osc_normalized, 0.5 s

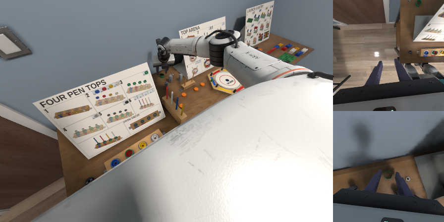R 705 -394 41, 40 -15 -90, -36 -93 0, 50. L 341 411 309, 0 0 -100, 11 -99 0, 44. Base. Head -34 57. Camera 128 -40 557, 45 -31 -83, -57 -82 0

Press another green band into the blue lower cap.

[0.000, -0.004, -0.036, 0.000, 0.000, 0.000, 0.21, 0.000, 0.000, 0.000, 0.000, 0.000, 0.000, 0.31, 0.000, 0.000, 0.000, 0.000, 0.000]
